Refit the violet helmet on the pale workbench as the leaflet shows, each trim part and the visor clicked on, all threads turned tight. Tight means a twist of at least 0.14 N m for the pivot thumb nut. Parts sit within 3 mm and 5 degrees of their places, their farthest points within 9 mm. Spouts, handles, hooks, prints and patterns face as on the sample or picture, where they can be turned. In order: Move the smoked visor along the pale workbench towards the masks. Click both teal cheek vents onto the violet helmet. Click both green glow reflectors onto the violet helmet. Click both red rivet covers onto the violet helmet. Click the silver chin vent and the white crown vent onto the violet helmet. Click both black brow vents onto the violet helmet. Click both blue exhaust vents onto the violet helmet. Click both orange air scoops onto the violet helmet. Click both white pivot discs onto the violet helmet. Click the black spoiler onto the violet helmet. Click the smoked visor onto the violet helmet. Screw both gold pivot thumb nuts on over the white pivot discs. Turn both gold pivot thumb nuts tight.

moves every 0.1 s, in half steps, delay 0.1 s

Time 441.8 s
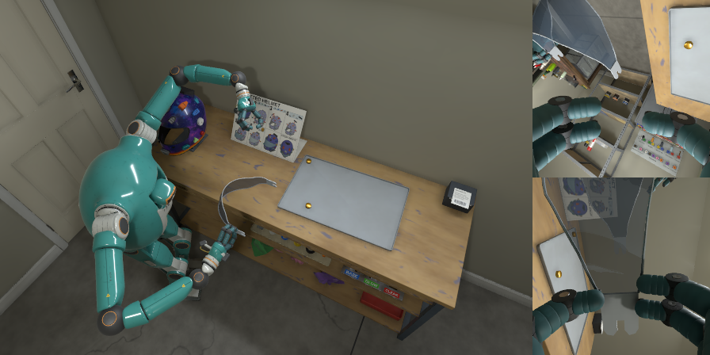C551 R453784412553499585500400499026t500477628i512521631m488519630e357775326 L472751518528559424570542558034t500526629i512476630m488475631e384722584

hold
hold
B500500502
B500498506
B501495513
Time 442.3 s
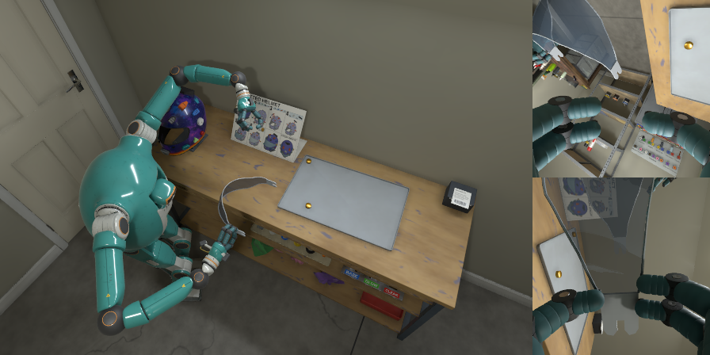C551 R453784412553499585500400499026t500477628i512521631m488519630e357775326 L472751518528559424569542558034t500526629i512476630m488475631e384722584

B502492520
B503489527
B504486533
B504484540
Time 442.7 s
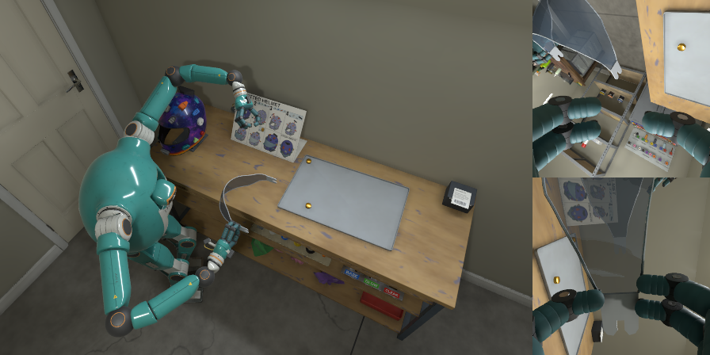C551 R457784416548500588500400499026t500477628i512521631m488519630e366775325 L469751523532559426566542562034t500526629i512476630m488475631e378722584

B505482546
B506480551
B507478557
B507477562
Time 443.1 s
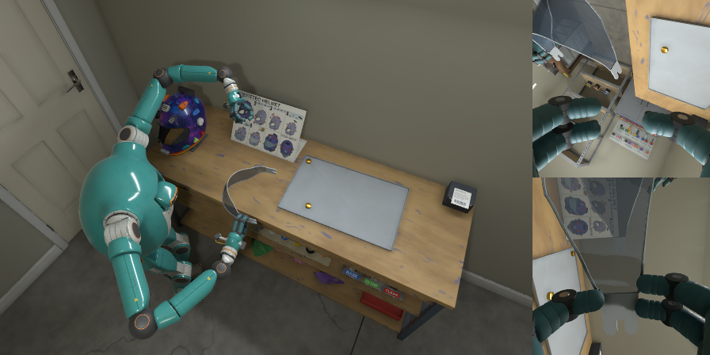C551 R464784426535499594500400499026t500477628i512521631m488519630e387775323 L462751533542559431557542571034t500526629i512476630m488475631e363722581

B508475566
B508473569
B509471574
B509470577
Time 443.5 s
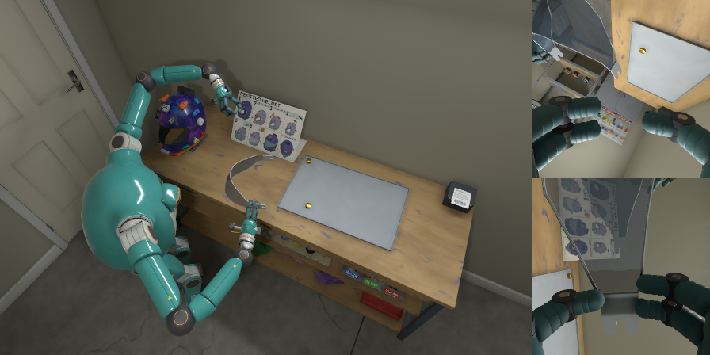C551 R473784442516499599500400499026t500477628i512521631m488519630e418775326 L450751547555559441542542581034t500526629i512476630m488475631e343722574

B510469579
B510469581
B510469583
B511468583
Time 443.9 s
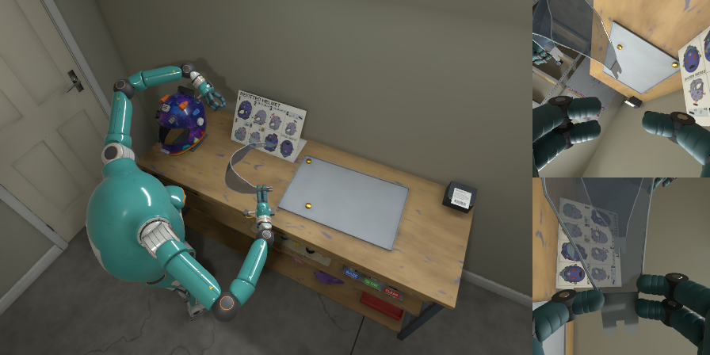C551 R480784463492499600500400499026t500477628i512521631m488519630e454775337 L432751559568559456521542588034t500526629i512476630m488475631e322722561

B511467583
B510468583
B510469583
B510469581
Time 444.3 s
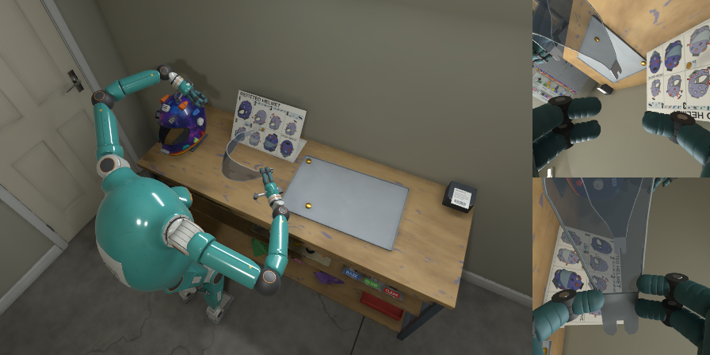C551 R481784487467499594500400499026t500477628i512521631m488519630e488775358 L410751568577559474498542591034t500526629i512476630m488475631e303722541

B510469579
B509470576
B509472573
B508474569
